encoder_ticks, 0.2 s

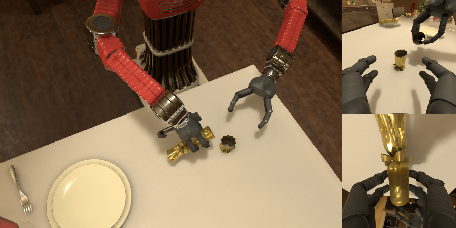R joints 110 33 -102 53 -60 71 22, 747 -239 870, 20 41 -89, -98 15 -16, 39, tips 18 -29 146, 18 26 146, -18 27 146, -18 -28 146. L joints 92 25 -86 75 -79 24 -111, 745 -51 878, 48 -78 -41, -85 -52 0, 100, tips 18 58 146, 18 -58 146, -18 -58 146, -18 58 147. Torso joints 270. Camera 1039 -497 1748, -42 22 -88, 42 91 2
3301,2425,891,2646,1365,2851,2294,39,18,-29,146,18,26,146,-18,27,146,-18,-28,146,3098,2332,1072,2905,1155,2321,785,100,18,58,146,18,-58,146,-18,-58,146,-18,58,147,270

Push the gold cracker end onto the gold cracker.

3282,2464,944,2643,1427,2859,2255,24,18,-17,144,18,10,142,-18,11,142,-18,-11,142,3081,2296,1075,2864,1155,2313,767,100,18,58,147,18,-58,146,-18,-58,146,-18,58,146,270
